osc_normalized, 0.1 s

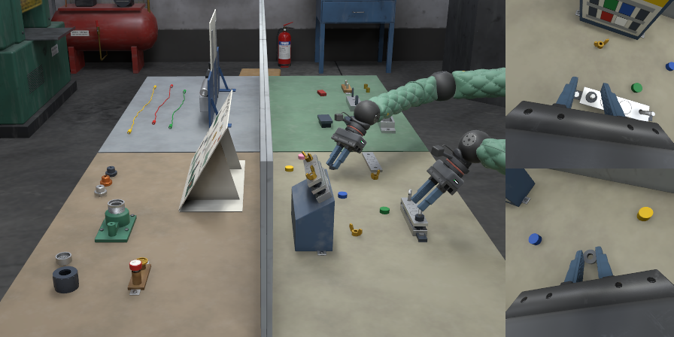R 997 6 929, 53 44 -72, 64 -77 0, 22. L 782 408 980, 66 14 -73, 17 -98 -4, 44. Camera 1112 2034 1730, 7 -92 -38, -100 -7 -1

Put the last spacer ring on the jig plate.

[-0.095, 0.107, 0.050, -0.002, 0.001, 0.009, 0.79, 0.068, 0.102, 0.053, 0.044, 0.037, -0.036, 0.20]
